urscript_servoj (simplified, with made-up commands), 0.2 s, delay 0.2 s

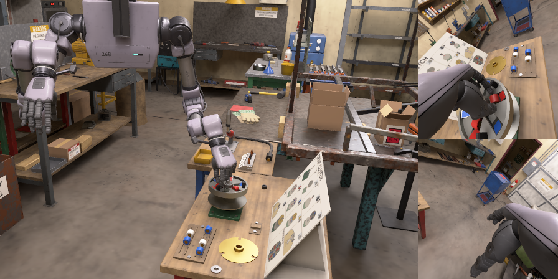R joints 24 16 127 -163 112 -169, 476 -198 399, 0 0 -100, 100 0 0, 96, tips 15 -12 123, 26 105 124, 5 106 125, -16 106 122, -40 102 103. L joints -17 13 112 -4 -61 26, 386 361 129, -1 2 -100, -95 -31 0, 12, tips 14 -27 125, 22 -64 125, 5 -45 63, -12 -43 56, -28 -40 51. Torso joints 620. Base. Camera 1601 122 778, -92 14 -36, 14 99 4
right: servoj([0.4164, 0.2872, 2.2163, -2.8389, 1.9592, -2.9560])
right: rq_move(0)
right: set_thumb([0.015, -0.012, 0.123])
right: set_index([0.026, 0.105, 0.124])
right: set_middle([0.005, 0.106, 0.125])
right: set_ring([-0.016, 0.106, 0.122])
right: set_little([-0.040, 0.102, 0.103])
left: servoj([-0.2993, 0.2186, 1.9558, -0.0785, -1.0643, 0.4590])
left: rq_move(223)
left: set_thumb([0.014, -0.027, 0.125])
left: set_index([0.022, -0.064, 0.125])
left: set_middle([0.005, -0.045, 0.063])
left: set_ring([-0.012, -0.043, 0.056])
left: set_little([-0.028, -0.040, 0.051])
set_torso([0.620])
set_base([0.000, 0.000, 0.0000])

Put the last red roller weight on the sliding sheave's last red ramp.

left: servoj([-0.2974, 0.2275, 1.9926, -0.0700, -1.1028, 0.4585])
left: rq_move(215)
left: set_index([0.022, -0.068, 0.126])
left: set_ring([-0.012, -0.043, 0.055])
left: set_little([-0.027, -0.040, 0.051])
set_base([0.000, 0.000, -0.0005])
